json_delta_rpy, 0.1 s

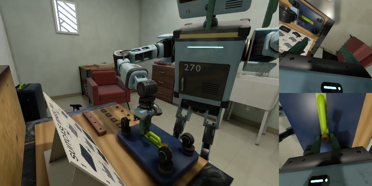R 458 -149 77, 0 0 -100, 98 -18 0, 31. L 485 117 512, 0 0 -100, 0 100 0, 110. Base. Camera 927 124 439, -79 -53 -31, -56 83 3

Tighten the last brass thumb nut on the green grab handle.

{"right": {"position": {"x": 0.1, "y": -0.4, "z": -0.2}, "rotation": {"roll": -0.1, "pitch": 0.0, "yaw": 11.8}}}
